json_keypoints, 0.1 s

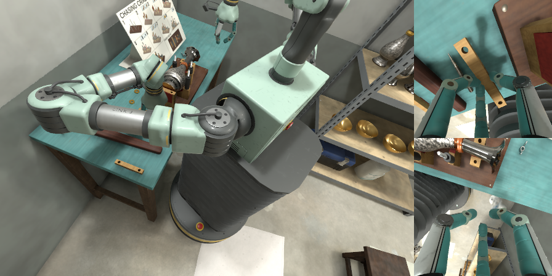R 404 -248 1030, 0 0 -100, 21 -98 0, 27, tips 0 -22 147, 18 11 147, -18 10 147. L 343 169 851, 0 0 -100, 45 -90 0, 12, tips 0 21 146, 6 -9 141, -6 -9 141. Base. Camera -83 478 1522, 27 -50 -83, -71 -68 18
{"right": {"points": [403.6, -248.0, 1150.1, 398.9, -225.3, 1030.0, 408.8, -271.0, 1030.1], "thumb": [0.0, -21.5, 146.9], "index": [18.4, 11.1, 147.0], "middle": [-18.2, 10.4, 146.9]}, "left": {"points": [342.2, 169.1, 971.0, 349.7, 154.4, 851.0, 335.3, 183.4, 851.0], "thumb": [0.0, 20.6, 146.0], "index": [5.9, -9.4, 141.5], "middle": [-5.5, -9.4, 141.5]}, "base": [0.0, 0.0, 0.000]}

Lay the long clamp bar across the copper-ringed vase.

{"right": {"points": [403.3, -248.3, 1150.1, 398.6, -225.6, 1030.1, 408.5, -271.1, 1030.1], "index": [18.3, 11.1, 147.1], "middle": [-18.1, 10.4, 147.0]}, "left": {"points": [345.9, 162.6, 1032.9, 350.8, 152.1, 913.0, 342.0, 170.0, 912.8], "thumb": [0.0, -2.3, 134.0], "index": [-8.8, 5.5, 129.1], "middle": [9.1, 5.5, 129.1]}, "base": [-0.1, 0.1, 0.000]}
